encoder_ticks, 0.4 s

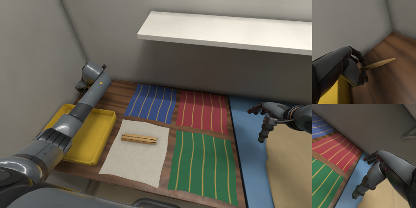R joints 58 110 -69 128 -110 42 -130, 462 -294 187, 0 0 -100, 100 -1 0, 96, tips 17 -13 122, 29 106 123, 6 107 125, -18 107 121. L joints 27 33 -11 68 -1 -90 91, 603 501 39, 2 -1 -100, -7 -100 1, 0, tips 17 -34 107, 25 -56 108, 6 -45 65, -14 -42 58. Torso joints 678. Base. Head 11 50. Camera 125 15 628, 62 13 -77, 20 -98 0
2704,3301,1264,3505,792,2525,565,96,17,-13,122,29,106,123,6,107,125,-18,107,121,2350,2419,1920,2820,2041,1023,3078,0,17,-34,107,25,-56,108,6,-45,65,-14,-42,58,678,0,0,2048,2178,2622

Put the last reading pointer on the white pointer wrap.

2704,3301,1264,3505,792,2524,565,96,17,-13,122,29,106,124,6,107,125,-18,107,121,2350,2396,1914,2891,2024,956,3074,0,17,-37,106,25,-52,106,6,-45,65,-13,-42,58,678,0,0,2048,2178,2623
